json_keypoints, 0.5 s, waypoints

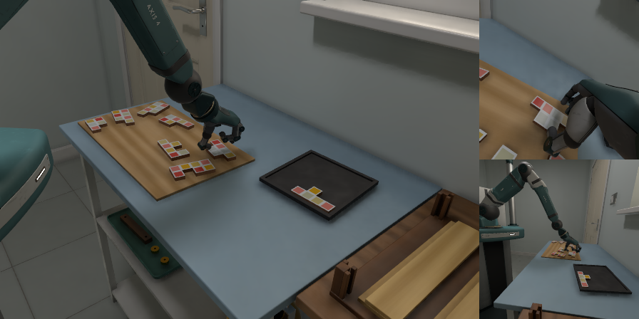R 424 440 32, -10 16 -98, 84 55 0, 34, tips 15 13 110, 15 80 111, 6 44 74. Base. Camera 505 -426 518, -3 86 -52, 100 5 2
{"arm": {"points": [436.9, 420.2, 150.1, 401.7, 425.0, 32.3, 447.0, 454.9, 32.5], "thumb": [15.2, 12.7, 110.2], "index": [15.1, 80.3, 111.0], "middle": [6.4, 43.8, 73.9]}, "base": [0.0, 0.0, 0.000]}

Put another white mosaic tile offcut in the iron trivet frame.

{"arm": {"points": [430.0, 424.6, 143.7, 394.1, 431.3, 26.2, 439.6, 461.1, 26.5], "thumb": [15.2, 12.6, 110.2], "index": [14.9, 80.2, 111.0], "middle": [6.4, 43.9, 74.0]}, "base": [-0.2, 0.0, 0.000]}
